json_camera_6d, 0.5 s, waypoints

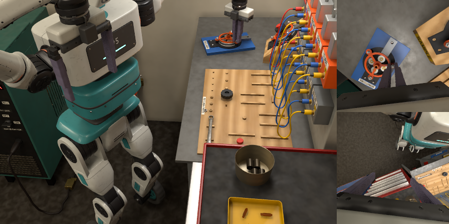R -187 -76 866, 7 75 66, 63 -55 55, 128. L 332 -353 1718, 7 74 66, 74 41 -54, 12. Base. Camera 954, -7 -75 -66
{"right": {"position": [-0.187, -0.076, 0.866], "rotation": [-0.772, -0.382, 0.509, 0.633, -0.545, 0.550], "gripper": 0.128}, "left": {"position": [0.332, -0.353, 1.718], "rotation": [0.672, -0.526, 0.521, 0.737, 0.411, -0.536], "gripper": 0.012}, "base": [0.000, 0.000, 0.000]}

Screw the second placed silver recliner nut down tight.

{"right": {"position": [-0.187, -0.076, 0.866], "rotation": [-0.772, -0.382, 0.509, 0.633, -0.545, 0.550], "gripper": 0.128}, "left": {"position": [0.332, -0.353, 1.718], "rotation": [0.683, -0.520, 0.513, 0.727, 0.420, -0.543], "gripper": 0.027}, "base": [0.000, 0.000, 0.000]}
